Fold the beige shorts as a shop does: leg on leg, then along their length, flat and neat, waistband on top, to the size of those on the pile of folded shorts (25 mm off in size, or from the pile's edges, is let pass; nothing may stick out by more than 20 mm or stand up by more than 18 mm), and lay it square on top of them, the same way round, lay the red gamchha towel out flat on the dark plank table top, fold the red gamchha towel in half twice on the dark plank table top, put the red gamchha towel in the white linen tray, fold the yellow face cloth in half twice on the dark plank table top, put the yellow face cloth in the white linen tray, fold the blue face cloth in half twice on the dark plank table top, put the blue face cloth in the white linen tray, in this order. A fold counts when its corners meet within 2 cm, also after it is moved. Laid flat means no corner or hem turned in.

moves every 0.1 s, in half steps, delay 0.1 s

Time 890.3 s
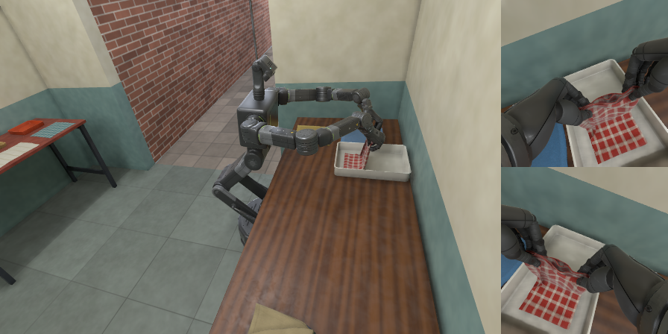C535 R633703555496591541594517470001t515535626i522551626m501551627r488544620l473549610e540657507 L641703580473591469406483530001t515464626i521447626m501450626r488453621l472451609e593672671

hold
hold
L499496503
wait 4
R506502498 L504502499
R513506496 L511508496
R521514493 L521516493
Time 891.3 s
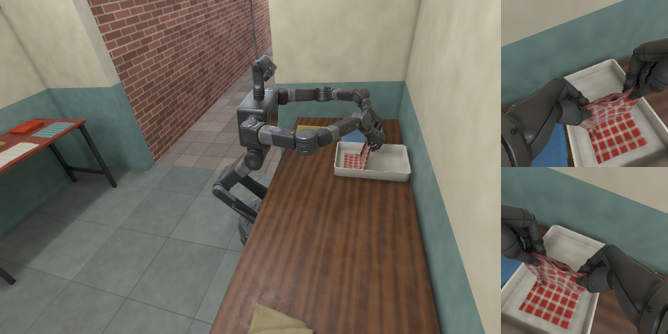C535 R633703555496591541594517470001t515535626i522550626m501551627r488544620l473549610e540657507 L642703580473591469406483530001t515464626i521447626m501450626r488453621l472451609e593672671

R527520491 L529520491
R530524490 L530522488
R530524490 L530522488500500500500
R529524491 L528524489
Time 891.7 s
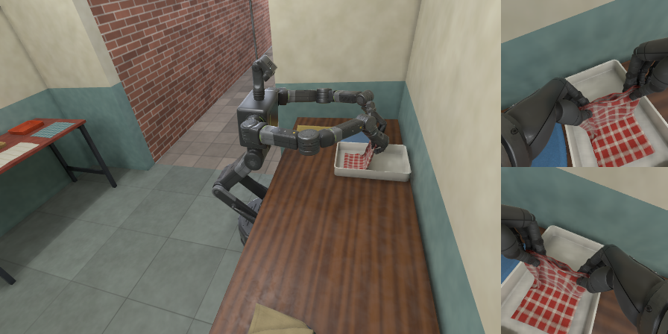C535 R639707553496591541594518470001t515535626i522550626m501551627r488544620l473549610e543660511 L647707579473591469406483530001t515464626i521447626m501450626r488453621l472451609e593673666

R529524491 L529526491
R526526490 L527526491
R525528492 L527526491
R525528492e519512534 L525528492
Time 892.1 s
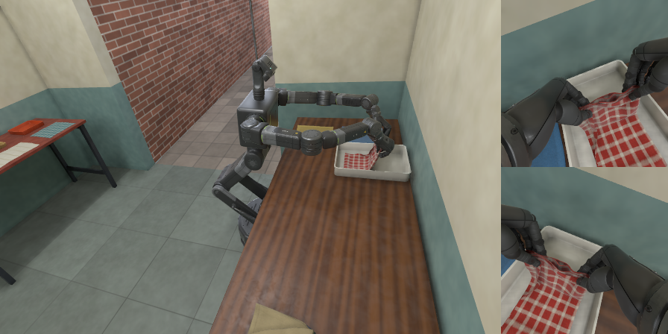C535 R645712551496591541594518470001t515535626i522550626m501551627r488544620l473549610e547664516 L653712577473591469406482531001t515464626i521447626m501450626r488453621l472451609e593675660

R525528492499500496500e519514534 L523530493
R523526493 L521530493499500496500
R521530493498502494500 L521530493498500494500
R519534494496502493500 L521532493499500492500
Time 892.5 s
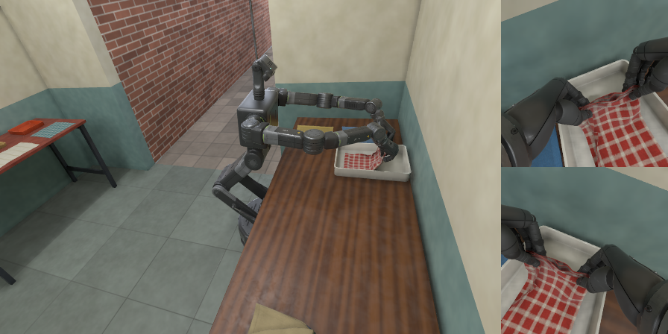C535 R650718549497591541594516470001t515535626i522551626m501551627r488544620l473549610e550667522 L658718575473591469406483531001t515464626i521447626m501450626r488453621l472451609e592676653

R519532494496500493500 L519530494499498492500
R515526493498500492500 L515526495498498492500
R510518497 L510520497498500494500
R503508497
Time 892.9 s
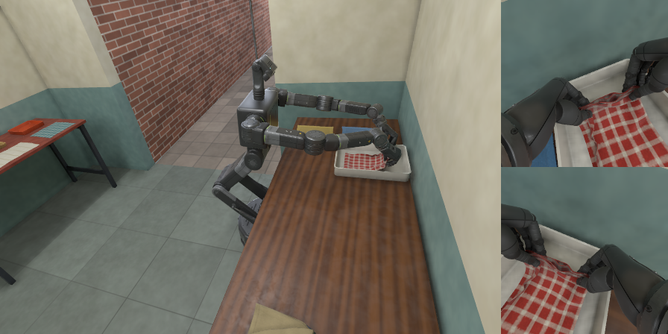C535 R655725548501592539594512469001t515535626i522551626m501551627r488544620l473549610e552671526 L663725573478592468406488530001t515464626i521447626m501450626r488453621l472451609e590678648

R498502501499500498500 L499500503499500498500
hold
hold
hold
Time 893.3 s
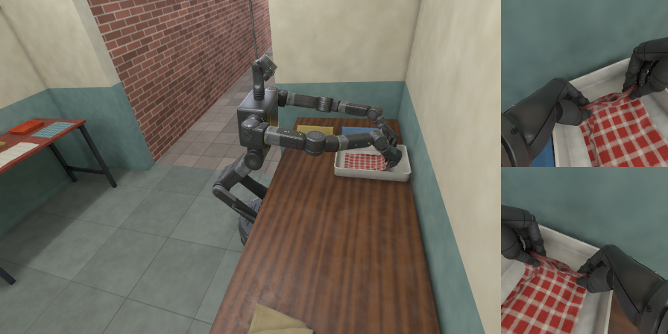C535 R655727547503592539595510469001t515535626i522551626m501551627r488544620l473549610e552672527 L664727573479592468405489531001t515464626i521447626m501450626r488453621l472451609e590679648

hold
hold
R496494501
R494494502
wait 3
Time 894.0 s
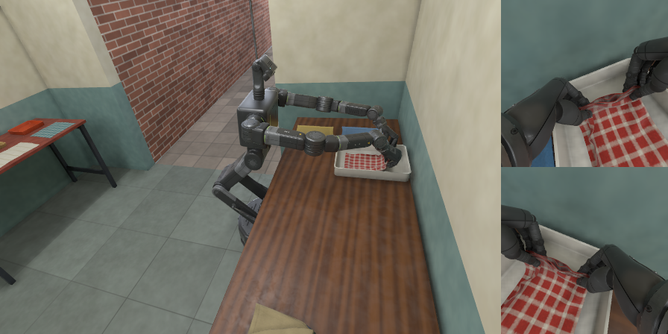C535 R655726548503592539595510469001t515535626i522551626m501551627r488544620l473549610e552672526 L664727573479592468405489531001t515464626i521447626m501450626r488453621l472451609e590679648

R498498501 L498498501
R500502500 L500500500499500498500
R501506502499500496500 L503502501499500496500
R503506503 L503506501499500496500
R503506501498500494500 L503508503498500494500
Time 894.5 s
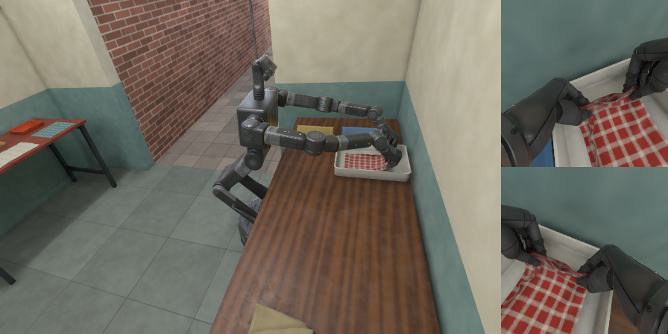C535 R656727547503592539595510469001t515535626i522551626m501551627r488544620l473549610e552673527 L664727573480592467405491531001t515464626i521447626m501450626r488453621l472451609e590679648

R503506503498500494500 L501508502
R503508501 L501506504498500494500
R503508503499498496500 L503506501498500494500
R503508501498500494500 L503506501498500494500
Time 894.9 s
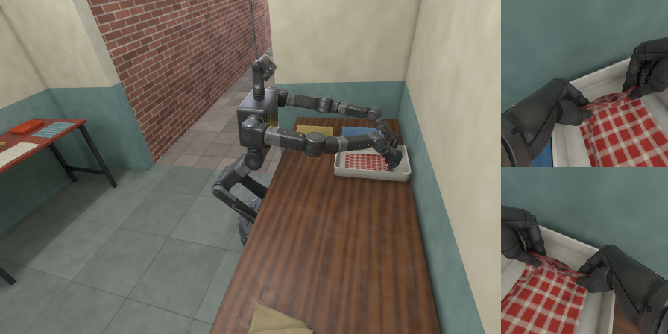C535 R657729548506593537595506469001t515535626i522551626m501551627r488544620l473549610e552674528 L666729573483593466405494531001t515464626i521447626m501450626r488453621l472451609e590681648

R503508501498500494500 L503508501498500494500
R502508499498500494500 L503506501498500494500
R503508501498500494500 L503508501496498495500
R502508499498500494500 L503508501496498495500
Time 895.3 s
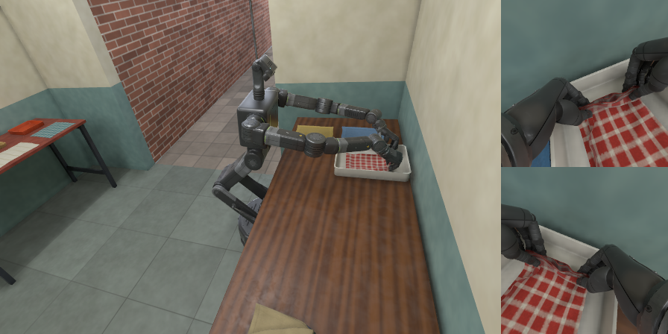C535 R659731548509593536595503469001t515535626i522551626m501551627r488544620l473549610e553676528 L667731573487593465405498531001t515464626i521447626m501450626r488453621l472451609e590682649

R500508500498500494500 L500508500498500494500
R500508500498500494500 L500508500498500494500
R500508500498500494500 L500508500498500494500
R502508499498500494500 L502508499498500494500
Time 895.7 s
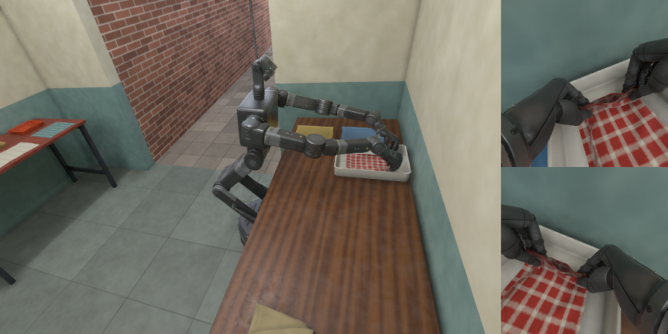C535 R660733547513593535595499469001t515535626i522551626m501551627r488544620l473549610e552677528 L668733573490593464405502531001t515464626i521447626m501450626r488453621l472451609e589684650

R500508500498500494500 L501508497498500494500
R500508500498500494500 L499508498498500494500
R499508498498500494500 L500510500498500494500
R499510498498500494500 L501508502498500494500
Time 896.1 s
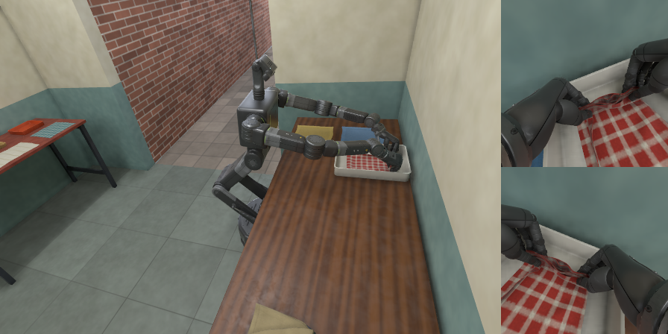C535 R661735547516593534595495470001t515535626i522551626m501551627r488544620l473549610e552679528 L669735573493592462405505531000t515464626i521447626m501450626r488453621l472451609e589686650

R500508500498500494500 L500508500499500496500
hold
hold
hold
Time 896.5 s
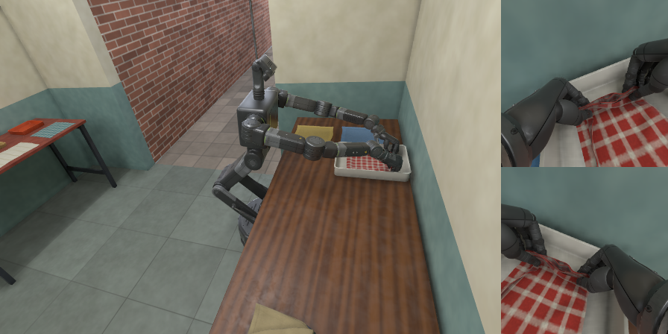C535 R661737547519592533595491470001t515535626i522551626m501551627r488544620l473549610e552680528 L670737572496592462405508531000t515464625i521447627m501449626r488453621l472451609e588687649

hold
L499498503499500498500t504464484i498521491m503509495r500502499l500499500
L499498503499500496500t502481492i499507497m503502497r500496500l499494501
Lt500492498i500502499m502500499r500495500l500495500
L498496501499500496500t500502499i501496498m501493499r500492500l501490500
L498496501501500496500t499499499i500500498m501497499l501496500e503494501
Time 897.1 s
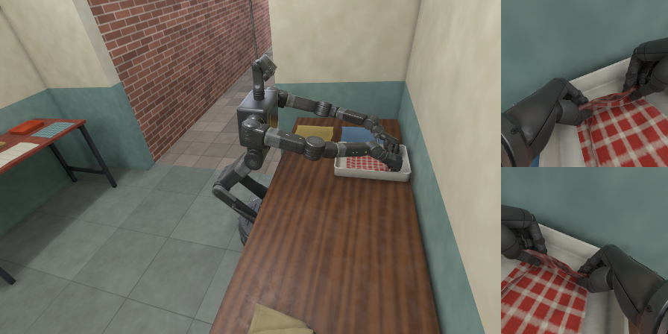C535 R661737547519592533595491470001t515535626i522551626m501551627r488544620l473549610e552680528 L670737573497592461405510531002t516462625i521444627m503447626r488449621l472447609e588688650

L498496501499500496500t499505499i500495498m501493499r500492500l500493500
L498494501499500496500t499503499i500497499m500497500r500496500l500497500
L496494501499500496500t499508499i500492499m500493500r500493500l500492500
L496494501499500496500t500504500i500496500m500497500r500496500l500496500
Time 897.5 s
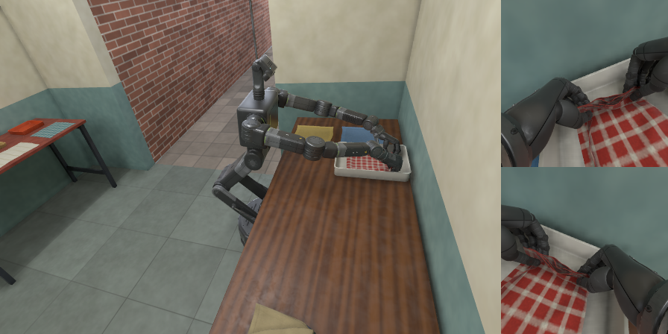C535 R661737547519592533595491470001t515535626i522551626m501551627r488544620l473549610e552680528 L670737572499592461406512531011t515466624i521440625m504440625r488440621l472439609e589687651

L496494501499500496500t500507501i500493501m500493500r500492500l500492500
L496494501499500496500t500504501i500496501m500496500r500495500l500495500
L494494500t500506500i500494500m500494500r500494500l500493500
L494494502499500498500i500496500l500496500
